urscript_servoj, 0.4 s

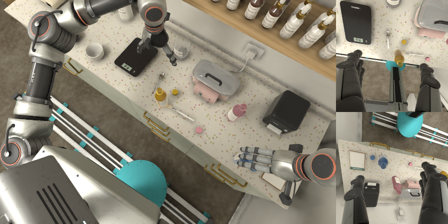R joints -7 121 12 107 -51 82 97, 418 -394 322, -1 16 -99, -22 96 16, 126, tips 0 -75 145, 23 74 147, 0 74 147, -23 74 147. L joints 104 25 -86 71 -81 103 -42, 599 121 305, 0 1 -100, 0 -100 -1, 126, tips 0 76 145, 23 -74 147, 0 -74 147, -23 -74 147. Torso joints 731. Base. Camera 251 -154 938, 24 17 -95, 52 -85 -2
servoj([-0.1275, 2.1111, 0.2174, 1.8708, -0.8886, 1.4315, 1.6976]) # right
rq_move(0) # right
set_thumb([0.000, -0.075, 0.145]) # right
set_index([0.023, 0.074, 0.147]) # right
set_middle([0.000, 0.074, 0.147]) # right
set_ring([-0.023, 0.074, 0.147]) # right
servoj([1.8196, 0.4319, -1.5070, 1.2453, -1.4091, 1.8016, -0.7311]) # left
rq_move(0) # left
set_thumb([0.000, 0.076, 0.145]) # left
set_index([0.023, -0.074, 0.147]) # left
set_middle([0.000, -0.074, 0.147]) # left
set_ring([-0.023, -0.074, 0.147]) # left
set_torso([0.731])
set_base([0.000, 0.000, 0.0000])

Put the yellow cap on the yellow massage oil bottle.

servoj([-0.1259, 2.1103, 0.2164, 1.8710, -0.8907, 1.4324, 1.6976]) # right
servoj([1.8194, 0.4314, -1.5062, 1.2445, -1.4078, 1.8012, -0.7303]) # left
set_base([0.009, 0.104, 0.1952])
